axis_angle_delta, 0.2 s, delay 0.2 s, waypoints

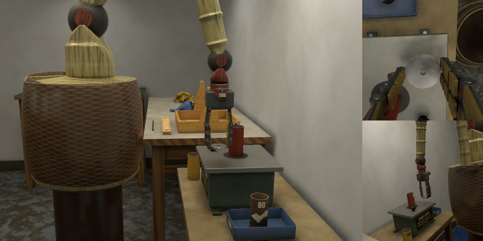R 458 91 248, 0 0 -100, -96 -28 0, 56. Base. Camera 596 -1128 574, -21 96 -20, 98 22 0

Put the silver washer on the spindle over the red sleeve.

position: 0.4 0.9 9.8; rotation: -0.62 0.78 -0.04 0.7; gripper: 4.7
base: 0.0 0.0 0.0
